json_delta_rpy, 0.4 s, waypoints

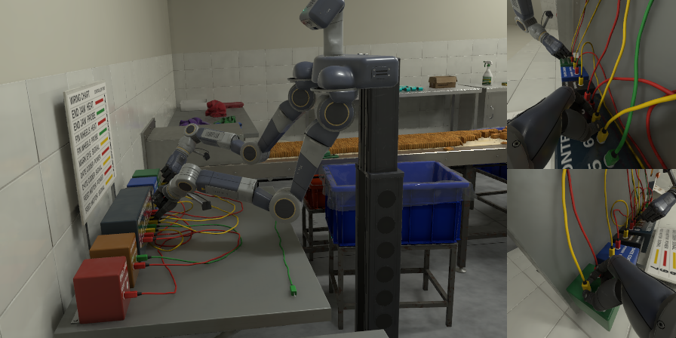R 636 -422 59, 71 -19 -68, -3 95 -30, 4, tips 17 34 123, 19 62 125, 7 45 63, -10 43 56, -22 42 51. L 628 -14 59, 71 -5 -70, 7 100 0, 4, tips 20 -34 124, 16 -61 125, 6 -45 63, -10 -43 56, -22 -41 51. Base. Camera 407 1492 589, -7 -97 -25, -100 8 -5

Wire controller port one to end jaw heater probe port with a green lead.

{"right": {"position": {"x": -15.0, "y": 10.4, "z": 20.9}, "rotation": {"roll": 0.4, "pitch": -0.7, "yaw": -4.1}, "grip": 0.09, "thumb": {"thumb_x": -1.0, "thumb_y": -4.6, "thumb_z": 0.4}, "index": {"index_x": -1.5, "index_y": 2.1, "index_z": 0.1}, "middle": {"middle_x": 0.0, "middle_y": -1.0, "middle_z": 5.0}, "ring": {"ring_x": 0.0, "ring_y": -1.0, "ring_z": 3.0}, "little": {"little_x": 0.0, "little_y": -1.5, "little_z": 2.5}}, "left": {"position": {"x": -18.2, "y": 8.3, "z": 23.0}, "rotation": {"roll": -0.1, "pitch": 0.0, "yaw": 2.0}, "grip": 0.10, "thumb": {"thumb_x": -2.1, "thumb_y": 5.1, "thumb_z": 0.1}, "index": {"index_x": 0.1, "index_y": -1.1, "index_z": 0.1}, "middle": {"middle_x": 0.0, "middle_y": 1.0, "middle_z": 4.0}, "ring": {"ring_x": 0.0, "ring_y": 2.0, "ring_z": 2.5}, "little": {"little_x": 0.5, "little_y": 2.0, "little_z": 2.5}}, "base": {"forward": -0.4, "left": 0.0, "turn_left": 0.0}}
